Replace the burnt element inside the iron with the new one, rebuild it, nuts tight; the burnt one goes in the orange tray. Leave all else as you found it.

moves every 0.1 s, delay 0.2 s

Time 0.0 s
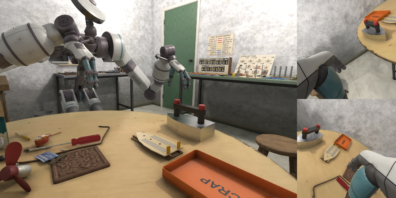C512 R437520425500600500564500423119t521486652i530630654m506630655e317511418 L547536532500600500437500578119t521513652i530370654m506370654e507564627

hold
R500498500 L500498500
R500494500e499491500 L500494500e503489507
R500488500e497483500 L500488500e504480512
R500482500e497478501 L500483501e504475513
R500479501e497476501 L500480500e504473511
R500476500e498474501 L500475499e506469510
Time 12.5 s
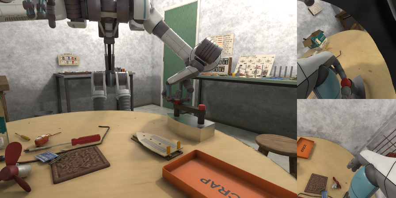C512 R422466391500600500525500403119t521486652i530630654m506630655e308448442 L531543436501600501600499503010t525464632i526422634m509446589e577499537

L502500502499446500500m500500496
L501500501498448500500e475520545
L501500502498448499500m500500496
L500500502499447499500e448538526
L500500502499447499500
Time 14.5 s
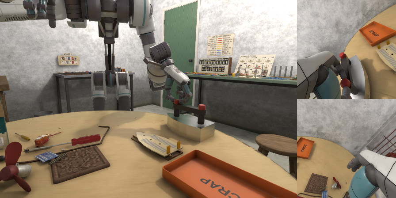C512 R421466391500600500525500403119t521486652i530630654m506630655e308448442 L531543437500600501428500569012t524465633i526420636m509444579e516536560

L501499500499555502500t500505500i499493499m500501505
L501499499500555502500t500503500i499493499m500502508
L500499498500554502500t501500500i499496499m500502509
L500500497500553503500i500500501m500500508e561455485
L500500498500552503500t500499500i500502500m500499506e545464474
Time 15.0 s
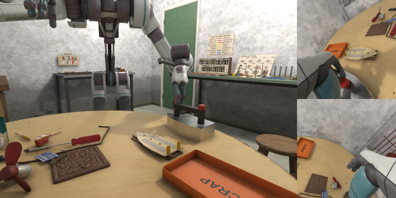C512 R422466391500600500525500403119t521486652i530630654m506630655e308448442 L532543437503600501517499599020t524470633i525413635m509446585e555518570

L500499498500552503500i500502500e532473464
L500499498500553502500
L499499498501554502500t500499500i500502500m500500501e511488448
L498499499501556502500t500496500i500505500
L497499498501555501500t500492500i501508500
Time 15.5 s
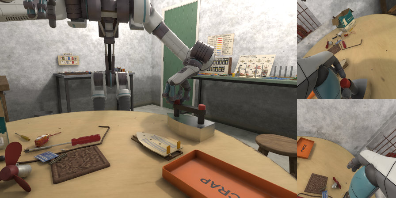C512 R422466391499600500525500403119t521486652i530630654m506630655e308448442 L532543436502600499592499540018t524469633i525415635m509446592e577500555

L499499498501536500500t500490500
L499499499502515500500t500497500i501505500
Lt500503499i500501499
L499499501501498500500t500501498i500503498m500500497
L500500500500477500500t501497497i501505497m500501496
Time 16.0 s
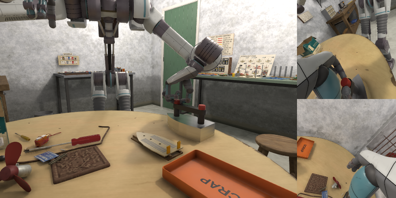C512 R422466391500600500525500403119t521486652i530630654m506630655e308448442 L531543435500600500597500477010t524464634i526421636m509446592e578497533

L502500500500454500500i501504498
L503499502499445500500t501494498i501505499m500500496e500508557
L503498502499445500500m500500496
L502499502499447500500m500500496e490511551
L501499502498449499500i501506498m500500496
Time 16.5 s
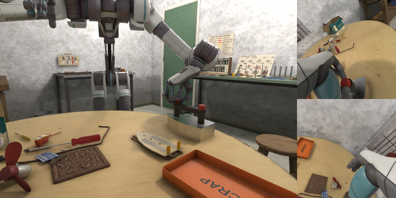C512 R422466391500600500525500403119t521486652i530630654m506630655e308448442 L532543436501600501591499540010t524464632i526422635m509446587e578499548

L500500502498450499500e470524538
L500499503498450499500m500500496
L500499503499448499500e442544519
L499500503499447499500
L499500502499446498500m500499498
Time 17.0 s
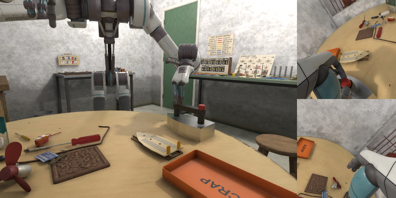C512 R422466391500600500525500403119t521486652i530630654m506630655e308448442 L532543436499600501520499598010t524464633i527422635m509446581e566510569

L499499502500445498500
L498499502501445498500t501496499m500499499
L498499501501461498500t500498499i500502499
L498499500501482497500t499500500i500499500m500501501
L499500500501494498500t500501500
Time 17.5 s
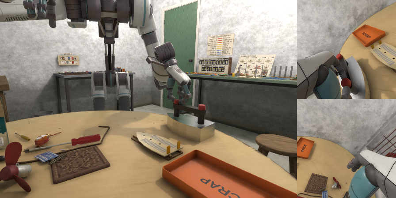C512 R422466391500600500525500403119t521486652i530630654m506630655e308448442 L532543437498600500429499571010t524464633i527422635m509445579e526533564

L500500500500499499500
L501500499500518499500t501502500i500499500
L501500498500541499500t501503500i500498500
L501500499500553500500t500505499i499495499
L502500500500555501500i499496500
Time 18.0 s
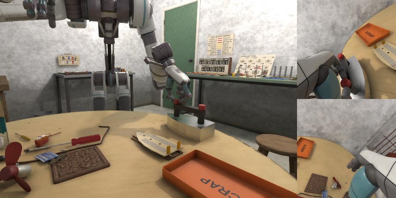C512 R421466391500600500525500403119t521486652i530630654m506630655e308448442 L532543437501600500437500577012t524466633i526420636m509446580e523534562

L502499499500554502500t500501500i499497500m500500506
L500499497500552503500m500500508
L499499497500551503500i500499500m500500508
L500499498500550503500m500499507e547460478
L501499498500550503500
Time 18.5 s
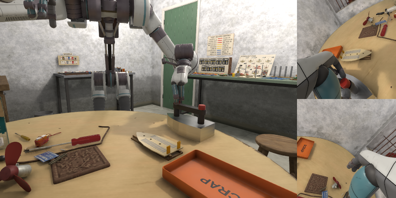C512 R422466391500600500525500403119t521486652i530630654m506630655e308448442 L532543436502600501531499595018t524469633i525415635m509446586e564512569

L499500498500551503500m500499503e520482460
L499500499501553502500m500500502
L497499499501555501500t500497501i500504500
L498498498501557501500t500493501i501507500e497496440
L498499499501544501500t500490500i501510500
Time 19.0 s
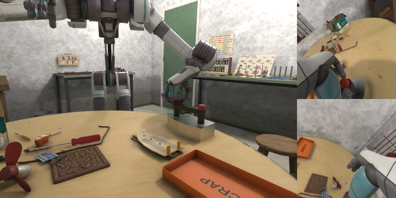C512 R422466391499600500525500403119t521486652i530630654m506630655e308448442 L531543436501600499596499529018t524469633i526415635m509446592e580498551

L498499499501521501500t500491500i501505500
Lt500503499i500500499
Lt500502498i500502498m500500499
Lt501499497i501505497m500501496
L500500500501485499500t501496498i501506498
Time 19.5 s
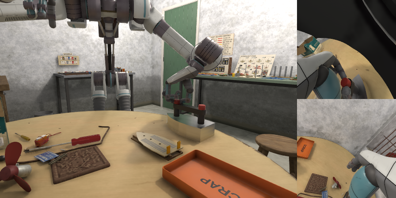C512 R422466391500600500525500403119t521486652i530630654m506630655e308448442 L531543436500600499598500479011t524465634i526421636m509446593e579496534

L502500500501461499500m500500496
L503499501500448500500t500494498i501506498m500500496
L503499502499446500500m500500496
L503499502499447500500m500500496e495506552
L502499502498449500500m500500496
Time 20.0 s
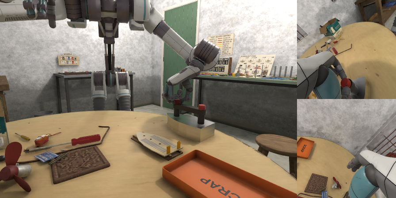C512 R422466391500600500525500403119t521486652i530630654m506630655e308448442 L531543435501600501594499535010t524464633i526423635m509446587e580497546

L501500502498450500500e478519541
L501499503499450500500m500500496e464531532
L501499503499450499500
L500499503499449498500e438547512
L499499503499447498500m500498498
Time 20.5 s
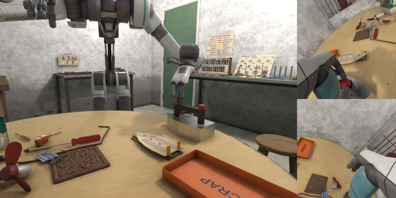C512 R422466391500600500525500403119t521486652i530630654m506630655e308448442 L532543436499600501526499597009t524464633i526422635m509446581e571506568

L499499503500446498500
L499499503500445498500
L499499502500454498500t501498499i501504498
L498499501501474498500t500499500i500501500m500501501
L499499501501491498500t500501500i500499500
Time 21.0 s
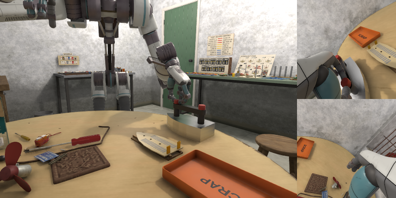C512 R422466391500600500525500403119t521486652i530630654m506630655e308448442 L532543437498600499434499575010t524464633i526422635m509444579e533530566

L500499501500497498500
L501500500500509499500t500502500i500499500
L501500499501532500500e547482521
L501500499500549500500t500505501i499496499
L502500499500554501500t500504500i499494499m500501506
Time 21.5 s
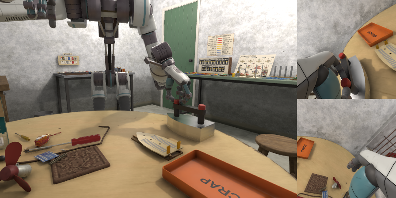C512 R421466391500600500525500403119t521486652i530630654m506630655e308448442 L532543437500600500432500573013t524466633i526420636m509445579e525533562

L502500499500554502500t500502500i499494499m500500507
L501499498499553502500i499497500m500500508
L500499497499552503500i500500501m499500508e565449490
L499498497500551503500i500501500e550457479
L500498498500549503500i500501500
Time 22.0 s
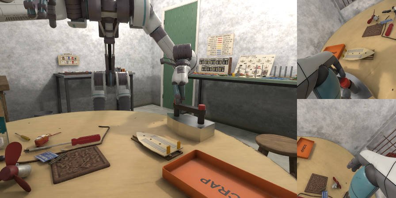C512 R422466391500600500525500403119t521486652i530630654m506630655e308448442 L532543437502600501524499597019t524469633i525414635m509446587e565511570

L500498498500548502500e522479465
L499500499501549502500m500499501
L498499498501552502500t500499500i500502500
L498498498501555501500t501495500i501505500
L497499499501554501500t501492500i501508500
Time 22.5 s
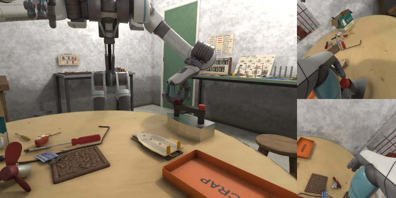C512 R422466391499600500525500403119t521486652i530630654m506630655e308448442 L531543436501600500592499539018t524469633i525415635m508446592e582496554

L498499499502536501500t500490500i501510500
L499499500502515500500t500501499i500500499m500500499
L499499501501505500500t500500498i500500498m500500497
L500499501500498500500t500497497i500502497m501501496
L501500500500476500500m501500496
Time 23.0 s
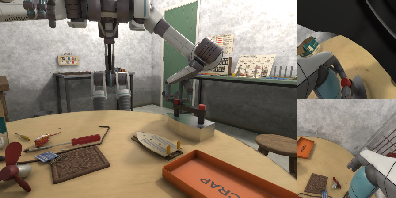C512 R422466391500600500525500403119t521486652i530630654m506630655e308448442 L531543436500600500597500476012t524465634i526421635m508445592e581494532

L501500500500454500500t501494498i501505499m500500496e503504546
L502499501500446500500m500500496
L502499502499447500500m500500496
L502499502499449500500t501494499i501505499m500500496e497505549
L501499502499451500500m500500496
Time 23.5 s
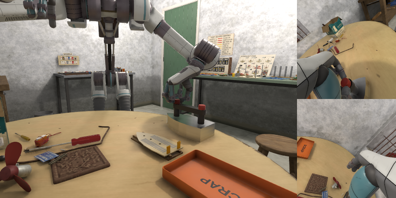C512 R422466391500600500525500403119t521486652i530630654m506630655e308448442 L532543436500600502592499539010t524464632i526421634m509446586e582495547

L500499502498452500500m500500496e480518538
L500499502498453499500
L500500502499453499500i500505498m500499497e455540522
L500500502499450499500
L500499502499447498500
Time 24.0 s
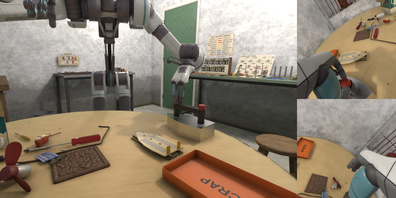C512 R422466391500600500525500403119t521486652i530630654m506630655e308448442 L532543436499600501526499596010t524463633i527421635m509445580e575502568

L499499502500446497500
L499500502500444498500
L499499502500453498500
L499499501501475498500
L499499500501493498500
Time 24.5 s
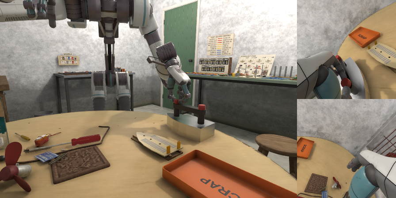C512 R422466391500600500525500403119t521486652i530630654m506630655e308448442 L532543437497600499434499575010t524463633i526422635m509444579e538528566

hold
hold
L500500500500499499500t501497499i501503499
L500500500500498499500t500499500i500501500
L500500500501497499500t500501500i500499500
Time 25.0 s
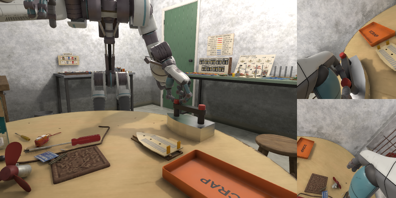C512 R422466391500600500525500403119t521486652i530630654m506630655e308448442 L532542437499600500425500566010t524463633i526421635m509444579e529532562

L500500500501501499500
L501500500500522500500t500501500i500499500
L501501499500544501500t500501500i500499500e563470529
L502500499500554501500t500505501i499495499
L502499499499555502500t500504500
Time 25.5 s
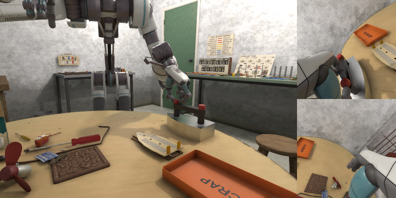C512 R421466391500600500525500403119t521486652i530630654m506630655e308448442 L532543437501600501440500580013t524465633i526419636m509444579e533530563

L501499498499553502500m500501502
L500499497499551502500i500499500m500501507e564447495
L500499497500549503500m500502509
L500499498500547503500m500501509e538462477
L501498498500546502500m500500507
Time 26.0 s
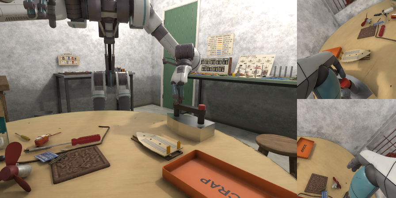C512 R422466391500600500525500403119t521486652i530630654m506630655e308448442 L532543436503600500534499594019t524469633i525415635m509446583e572505569

L499499499501547502500m500499505e513487464
L499499498501548502500
L498499498501551502500t500497500i500502501
L498499499501555501500t500493500i500506501m500500501
L497499499501549501500t500490500i501509500
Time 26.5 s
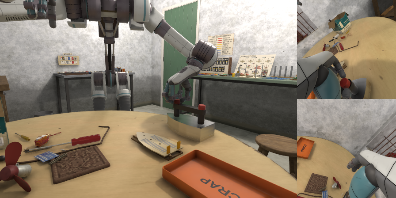C512 R422466391499600500525500403119t521486652i530630654m506630655e308448442 L532543436501600499594499533018t524469633i525415635m509446592e584493552

L498499499501529501500t500498500i500501500
L499499500502511500500t500501499i500500499m500500499
L499499500501504499500t500499498i500502498m500500496
L500499500501493500500t501496497i501505497
L501500500500469500500m500500496
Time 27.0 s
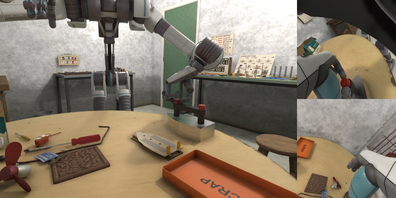C512 R422466391500600500525500403119t521486652i530630654m506630655e308448442 L531542436500600500597500476012t524465633i526419635m509446592e582492533

L502500500500450500500t501494498i501505498m500500496
L502499501499447500500m500500496
L502499502499450500500m500500496e502501550
L502499501499452500500m500500496
L501499501498454500500m500500496e492508540
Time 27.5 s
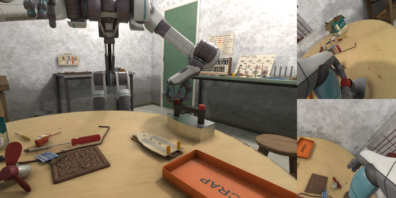C512 R422466391500600500525500403119t521486652i530630654m506630655e308448442 L532543436500600501590499544010t524463632i526421634m509446585e585492549

L501499502498456500500
L500499502499456499500m500499497e471528528
L500499502499455499500
L500499502499452499500
L500500502499448498500
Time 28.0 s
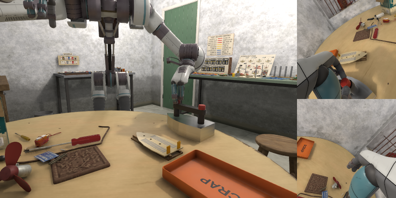C512 R422466391500600500525500403119t521486652i530630654m506630655e308448442 L532542436499600501527499596010t524463633i526421634m509445580e578499567

L500499502500446498500
L499499502500446498500
L499499501500452497500t500497499i500503499
L499499501501471497500t500499500i500501500
L499499500501489498500t500501500i500499500
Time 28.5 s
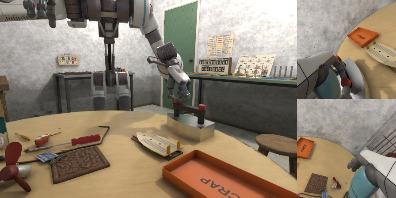C512 R421466391500600500525500403119t521486652i530630654m506630655e308447442 L532543437498600499437499577010t524463632i526421634m509445579e544525567

L500500500501496499500
L501500501500504499500i500499499
L501500499500526499500t500501500i500499500
L501500498500545500500t500504500i499496500
L502500499500553501500t500505500i500497500
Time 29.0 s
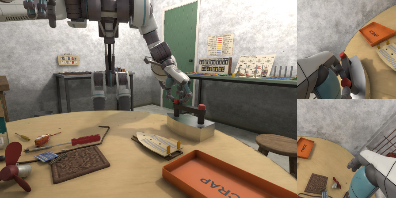C512 R422466391500600500525500403119t521486652i530630654m506630655e308447442 L532542437500600500429500570012t524465633i526419634m509445579e533530562

L502499499500554502500t500503500m500500501
L501499498500552502500i500499500m500501506
L500499497499549502500m500502509
L499499498499547503500m500501509
L500498498500545503500m500500507e536463477
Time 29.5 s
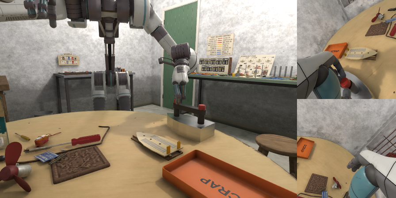C512 R422466391500600500525500403119t521486652i530630654m506630655e308447442 L532543437503600501517499599018t524469633i526416634m509445583e569507570

L500499498501544502500i500499501
L499500498501546502500m500499503e511489465
L499499498500548502500
L498499499501550502500t500498500i500502500
L497499499502554501500t500494500i500506500
